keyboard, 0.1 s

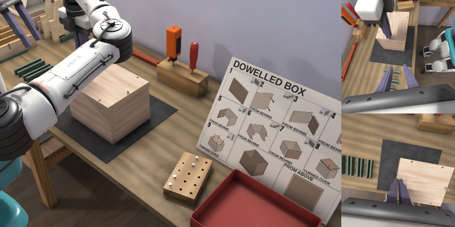R -267 627 994, 0 100 0, 78 0 -63, 7. L -441 581 1043, 40 90 -17, -41 1 -91, 37. Base. Camera 812, 1 65 76, 100 -1 0

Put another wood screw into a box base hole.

R> f5 x7
